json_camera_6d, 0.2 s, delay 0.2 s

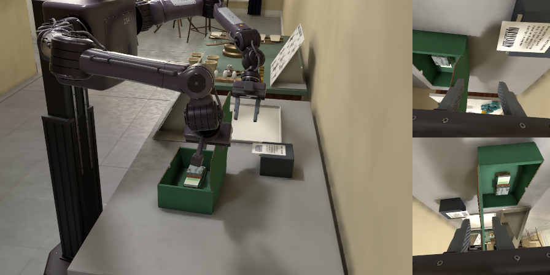R 18 21 1148, 12 34 93, -98 -10 17, 34. L 133 -69 1470, -15 96 -23, 98 11 -16, 54. Base. Camera 1546, 2 -90 -44
{"right": {"position": [0.018, 0.021, 1.148], "rotation": [-0.151, 0.935, -0.320, -0.981, -0.101, 0.168], "gripper": 0.034}, "left": {"position": [0.133, -0.069, 1.470], "rotation": [0.132, 0.251, 0.959, 0.980, 0.112, -0.165], "gripper": 0.054}, "base": [0.000, 0.000, 0.000]}

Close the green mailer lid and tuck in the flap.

{"right": {"position": [0.021, 0.036, 1.185], "rotation": [-0.157, 0.935, -0.317, -0.979, -0.105, 0.174], "gripper": 0.028}, "left": {"position": [0.133, -0.069, 1.470], "rotation": [0.132, 0.250, 0.959, 0.980, 0.112, -0.164], "gripper": 0.054}, "base": [0.000, 0.000, 0.000]}
